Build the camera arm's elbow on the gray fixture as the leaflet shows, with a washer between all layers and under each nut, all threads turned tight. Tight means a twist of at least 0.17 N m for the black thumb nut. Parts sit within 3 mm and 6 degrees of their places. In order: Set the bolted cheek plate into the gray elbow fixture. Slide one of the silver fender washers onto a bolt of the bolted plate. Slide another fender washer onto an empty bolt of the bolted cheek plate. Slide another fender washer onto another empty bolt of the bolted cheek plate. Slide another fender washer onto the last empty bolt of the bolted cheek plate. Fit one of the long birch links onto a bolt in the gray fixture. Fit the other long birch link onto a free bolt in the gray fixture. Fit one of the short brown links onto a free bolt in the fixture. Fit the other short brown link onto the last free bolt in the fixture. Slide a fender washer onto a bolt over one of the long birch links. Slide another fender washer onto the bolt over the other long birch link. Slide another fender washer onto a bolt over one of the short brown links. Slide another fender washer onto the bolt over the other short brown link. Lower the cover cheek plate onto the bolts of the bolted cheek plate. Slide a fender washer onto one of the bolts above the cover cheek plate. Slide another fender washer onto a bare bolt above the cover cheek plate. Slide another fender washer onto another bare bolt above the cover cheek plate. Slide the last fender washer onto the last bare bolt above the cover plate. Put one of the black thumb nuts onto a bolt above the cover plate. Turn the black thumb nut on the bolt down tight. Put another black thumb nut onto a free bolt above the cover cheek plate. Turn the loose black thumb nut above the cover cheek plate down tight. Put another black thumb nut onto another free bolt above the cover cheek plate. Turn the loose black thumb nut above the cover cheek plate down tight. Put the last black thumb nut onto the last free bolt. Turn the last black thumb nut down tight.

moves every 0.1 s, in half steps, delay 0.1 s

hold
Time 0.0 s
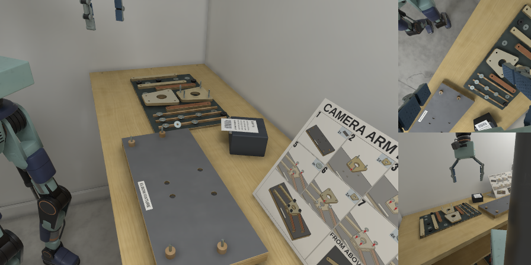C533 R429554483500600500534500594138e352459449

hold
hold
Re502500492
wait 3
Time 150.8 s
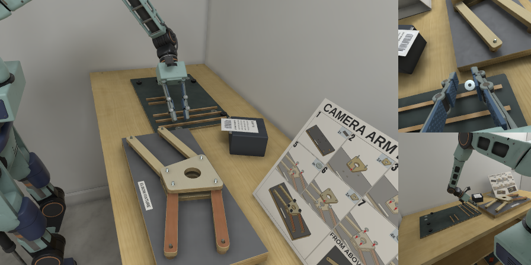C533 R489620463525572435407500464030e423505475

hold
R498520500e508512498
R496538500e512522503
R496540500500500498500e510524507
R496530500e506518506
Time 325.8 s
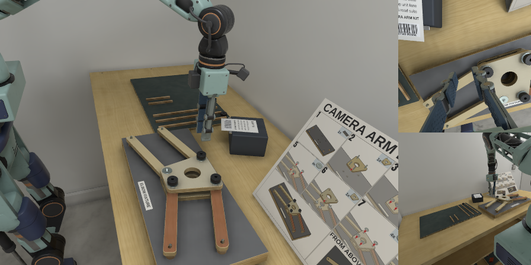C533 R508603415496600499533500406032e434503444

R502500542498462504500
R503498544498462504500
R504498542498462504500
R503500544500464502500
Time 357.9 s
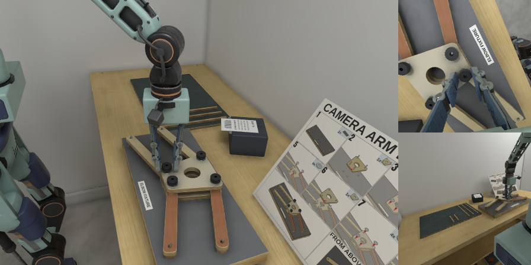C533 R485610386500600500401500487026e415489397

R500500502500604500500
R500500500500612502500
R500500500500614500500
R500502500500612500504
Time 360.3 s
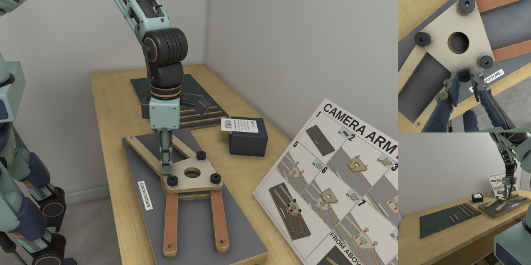C533 R486610386501600500497500400022e430497438

hold
R500502500500500500500
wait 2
R500502500500454500510
R500502500500406500508
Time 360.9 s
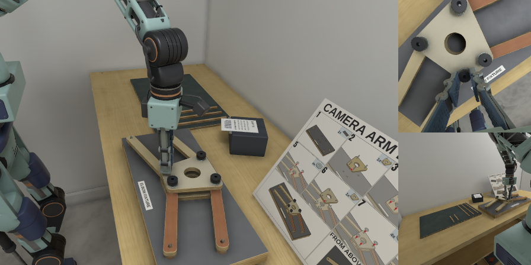C533 R486610386500600500497500400023e431497439

R500500500500388500500
R500498498500390500500
R500498500500390500500
R500500500500388500500
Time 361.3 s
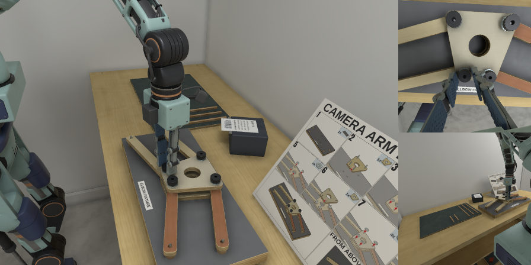C533 R485611386500600500571500430030e428494433

R500500500502390500500
R500500500502390500500
R500498500502388498500
R500500500500388498500
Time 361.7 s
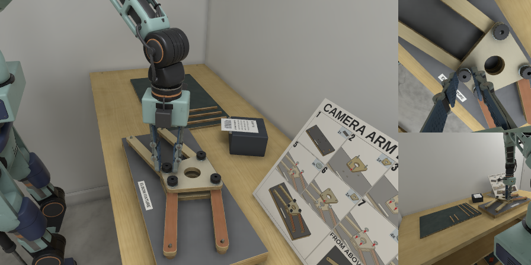C533 R486610386500600500600500505030e426491426

R500500500500390500500
R500500500500390500500
R500500500502388500500
R500500500502388500500
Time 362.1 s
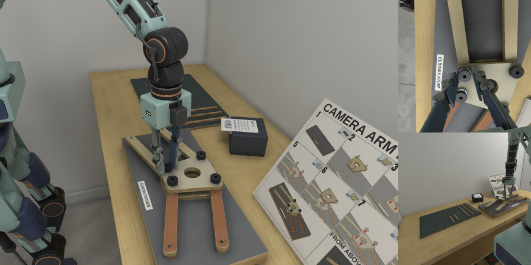C533 R485611386500600500563500578030e423488419

R500500500500390500500
R500500500500390498500
R500500500500388498500
R500498500500390500500
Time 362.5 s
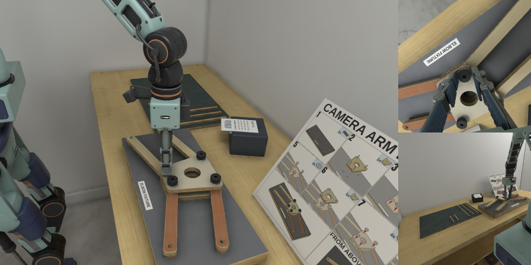C533 R485611386500600500485500599030e420487411

R500500502500390500500
R500500500502388500500
R498500500502388500500
R500500500500388500500
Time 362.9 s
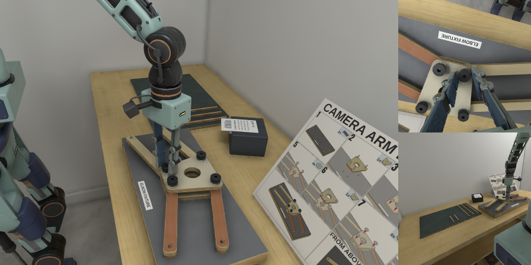C533 R485610386500600500417500555030e418488404

R500500500500390500500
R500500500500404500485
R500500500500482500500
R500502502500564500500
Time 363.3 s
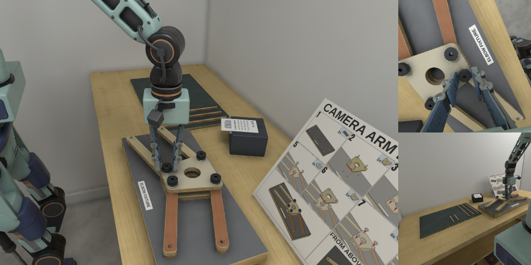C533 R485610386500600500401500487025e416489397

R500500500500604500500
R500500500500612500500
R500500500500612500500
R500502500500612500500
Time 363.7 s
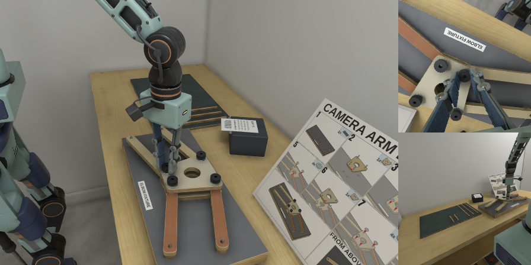C533 R485610386500600500419500558023e417488403

R500502500500610502500
R500502500500610502500
R500502500500610502500
R500502500500612502500
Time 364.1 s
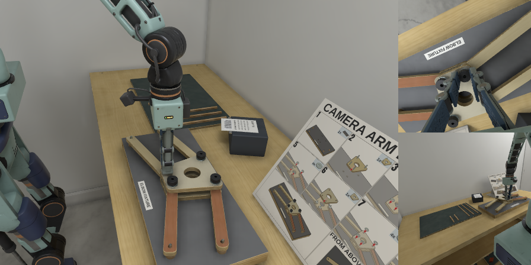C533 R485610386501600500488500599023e420487410

R500502500500610502500
R500502500500610502500
R500502500500612502500
R500502500498612502500
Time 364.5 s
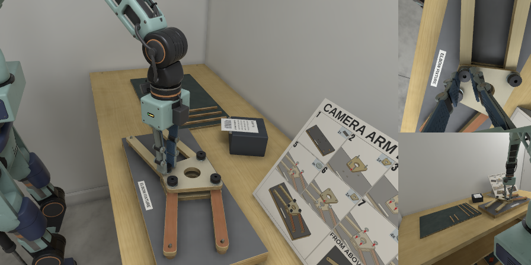C533 R485610386500600501566499575023e423488417

R500502500498610502500
R500502500498608500500
R500502500498610500500
R500502500498612502500
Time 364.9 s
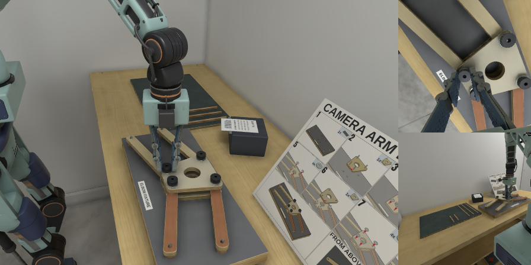C533 R485610386501600500600499503023e425490424

R500502500500610502500
R500502500500610502500
R500502500498610502500
R500502500498610502500
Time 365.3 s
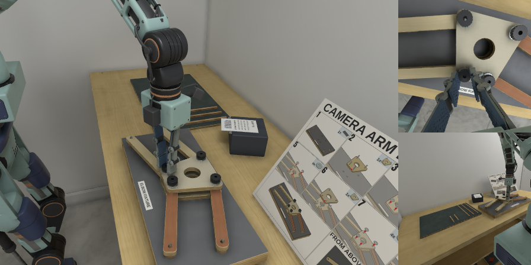C533 R485610386500600501569500428023e428493431

R500502500500610502500
R500502500500602500500
R500502500500564500500
hold
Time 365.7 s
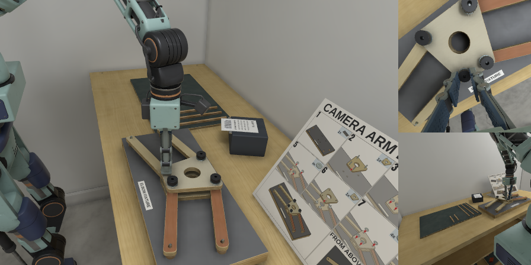C533 R485610386501600500500500400023e430497438

hold
hold
R500502500500540502500
R500502500500574502500
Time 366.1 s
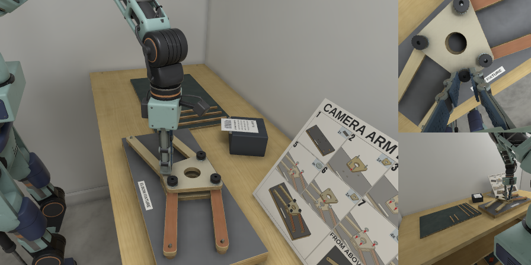C533 R485610386500600500493500400023e431497439

R500502500498556500500
R500502500498522500500
hold
hold
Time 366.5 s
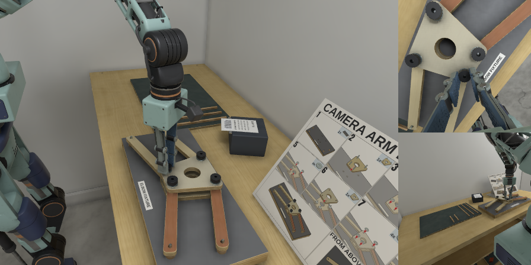C533 R485610386500600500460500408023e432499442

R500502500500530500500
R500502500500556500500
R500502500500542500500
R500502500500516500500
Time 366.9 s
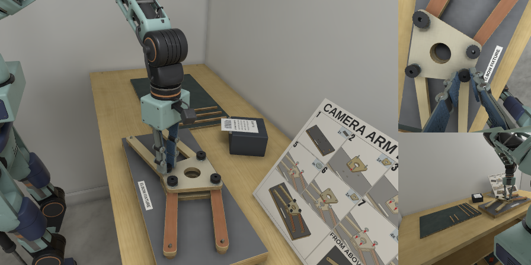C533 R485611386500600500439500421023e432500443

hold
hold
R500502500500498500510
R500502500500498500507
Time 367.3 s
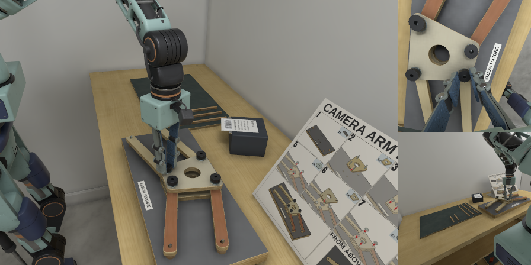C533 R485611386501600500436500423023e432501444

hold
hold
R500498500500492500500
R500498500500454500500
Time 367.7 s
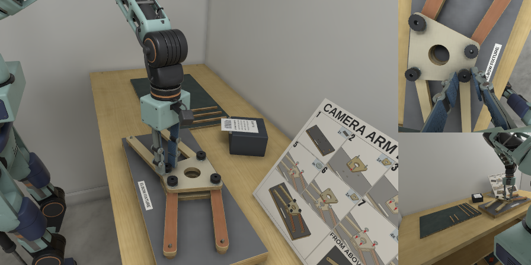C533 R485611386500600500437500422030e433501444

R500500500500412500500
R500500498500394500500
R500500498500390500500
R500500500500388500500
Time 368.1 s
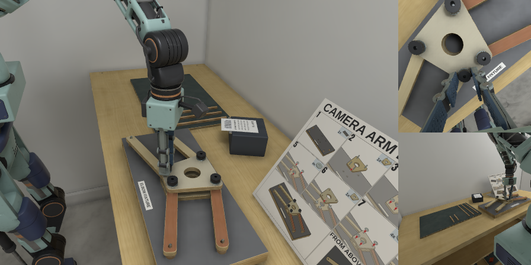C533 R485611386500600500496500400030e431498440

R500500502502388500500
R500500500502388500500
R500498498500388500500
R500498500500390498500
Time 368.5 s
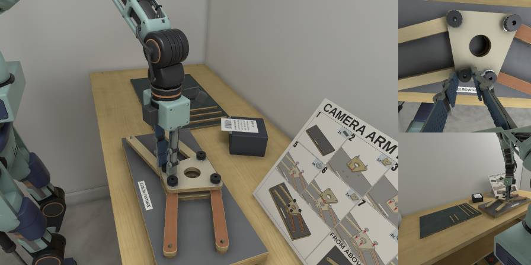C533 R485611386500600500572500430030e428494433

R500500502502390500500
R500500500502390500500
R500500500500390500500
R500500500500388498500
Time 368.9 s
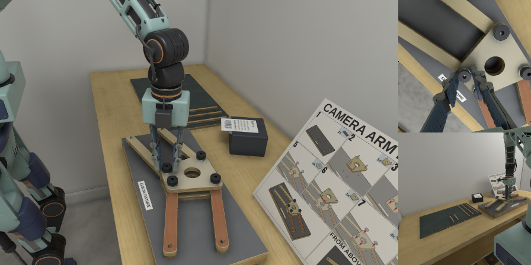C533 R485611386500600500600500506030e426490426

R500500500502388500500
R500500500502390500500
R500500500500392500500
R500500500500390500500
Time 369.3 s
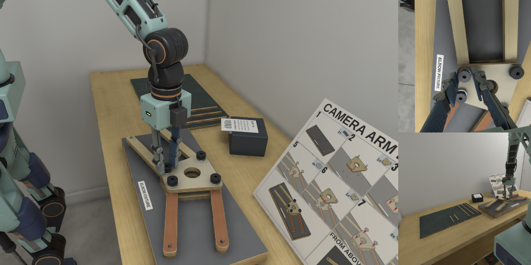C533 R485611386500600500563500578030e423488418

R500500500502388500500
R500500498502388498500
R500498500500398498500
R500498502500436500500
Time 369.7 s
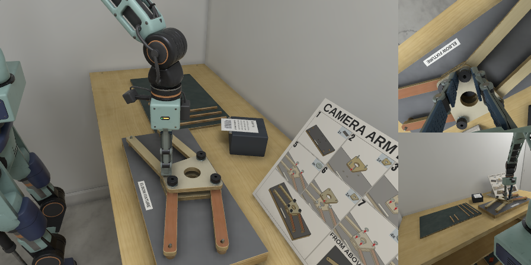C533 R485611386500600500485500599030e420488411

R500500502500476500500
hold
R500500498500500500486
hold
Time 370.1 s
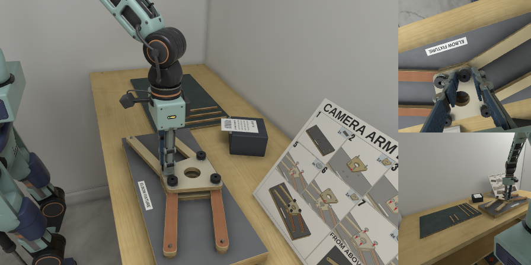C533 R485611386500600500466500594030e419487409

hold
hold
hold
hold
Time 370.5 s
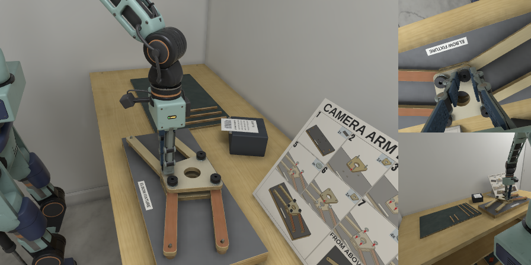C533 R485611386500600500466500594024e419487409

R500500500500508500500
R500502500500546500500
R500502500500588500500
R500502500500606502500
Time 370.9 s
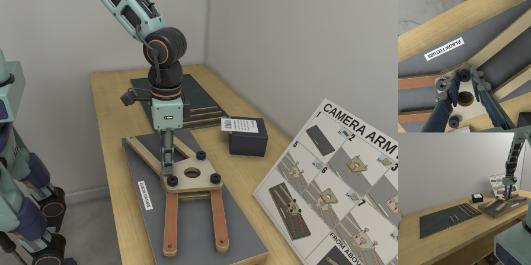C533 R485611386500600500489500599024e420487410

R500502500500602502500
R500502500500564500500
hold
R500500502500504500500
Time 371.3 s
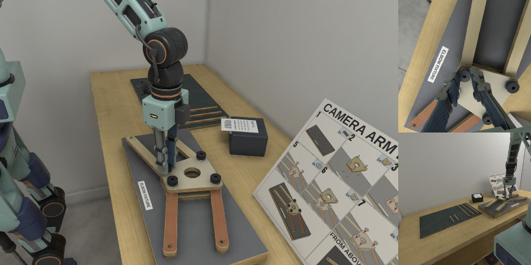C533 R485611386500600500546500589023e422488415

hold
hold
R498502500500546500500
R498502500500592500500
R500502500500608502500
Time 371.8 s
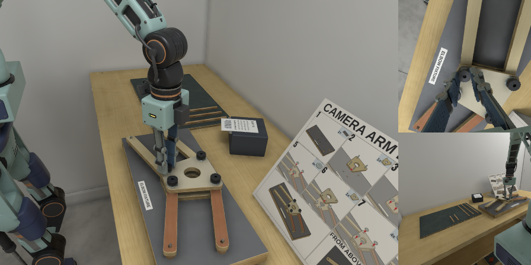C533 R485611386500600500557499582023e422488417

R500500500500604502500
R500500500498568500500
R500502500498526500500
hold
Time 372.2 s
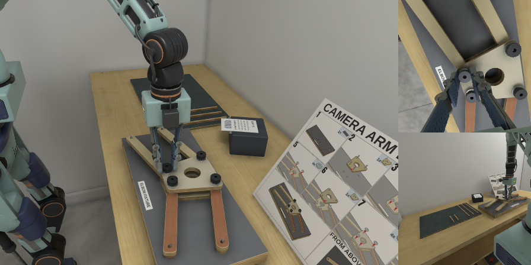C533 R485611386500600500596500529024e424489423

hold
R500502498500542500500
R500502498500576502500
R500502500500558502500
